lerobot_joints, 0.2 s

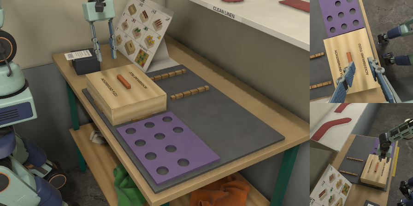R joints -20 5 -8 124 -16 55 111, 383 7 219, 0 -24 -97, -100 0 0, 40. Torso joints 371. Base. Camera 27 -1028 700, 40 74 -54, 88 -47 0
{"j1.pos": -19.7, "j2.pos": 4.8, "j3.pos": -8.1, "j4.pos": 123.6, "j5.pos": -15.8, "j6.pos": 55.4, "j7.pos": 111.3, "grip.pos": 29, "t1.pos": 370.7, "forward.pos": 0.0, "left.pos": 0.0, "turn_left.pos": 0.0}

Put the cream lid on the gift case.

{"done": true}
